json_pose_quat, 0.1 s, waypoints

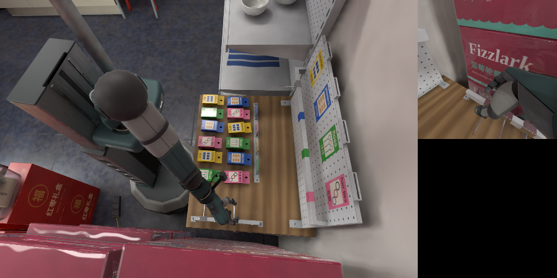R 525 -228 140, 54 25 -80, 33 -94 -7, 24, tips 15 20 124, 15 74 125, 7 43 74. Base. Camera 508 -317 981, -16 38 -91, 97 22 -7
{"arm": {"position": [0.525, -0.228, 0.140], "rotation": [0.087, -0.938, -0.148, -0.300], "gripper": 0.024, "thumb": [0.015, 0.020, 0.124], "index": [0.015, 0.074, 0.125], "middle": [0.007, 0.043, 0.074]}, "base": [0.000, 0.000, 0.000]}

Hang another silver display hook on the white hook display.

{"arm": {"position": [0.526, -0.256, 0.103], "rotation": [0.089, -0.939, -0.106, -0.315], "index": [0.015, 0.073, 0.125]}, "base": [0.000, 0.000, 0.001]}
